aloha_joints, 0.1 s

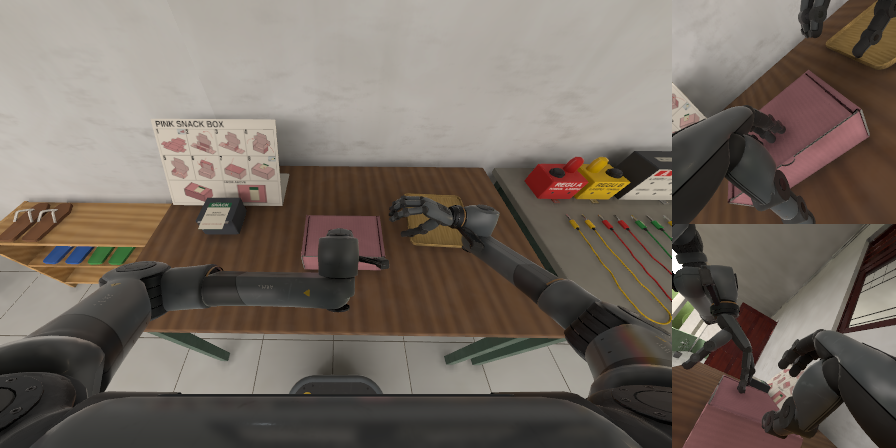R joints 24 50 -43 64 -19 78 72, 524 -181 922, -3 83 -55, 17 55 82, 59, tips 17 9 123, 27 84 125, 6 85 125, -16 85 121. L joints 42 34 -77 122 10 -92 90, 445 -21 875, 0 0 -100, -100 1 0, 96, tips 17 13 122, 29 -107 123, 6 -105 125, -18 -107 121. Torso joints 677. Base. Head 0 52. Camera 125 0 1426, 62 0 -78, 0 -100 0
[0.735, 0.601, -1.347, 2.122, 0.177, -1.604, 1.576, 1.00, 0.017, 0.013, 0.122, 0.029, -0.107, 0.123, 0.006, -0.105, 0.125, -0.018, -0.107, 0.121, 0.415, 0.871, -0.751, 1.117, -0.331, 1.367, 1.249, 0.61, 0.017, 0.009, 0.123, 0.027, 0.084, 0.125, 0.006, 0.085, 0.125, -0.016, 0.085, 0.121, 0.677, 0.000, 0.000, 0.000, 0.000, 0.899]

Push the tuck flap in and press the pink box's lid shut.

[0.729, 0.599, -1.352, 2.108, 0.173, -1.589, 1.577, 1.00, 0.017, 0.012, 0.122, 0.029, -0.107, 0.123, 0.006, -0.106, 0.125, -0.018, -0.107, 0.122, 0.418, 0.868, -0.753, 1.112, -0.331, 1.369, 1.249, 0.62, 0.017, 0.008, 0.123, 0.027, 0.084, 0.125, 0.006, 0.084, 0.125, -0.016, 0.084, 0.121, 0.677, 0.000, 0.000, 0.000, -0.001, 0.900]
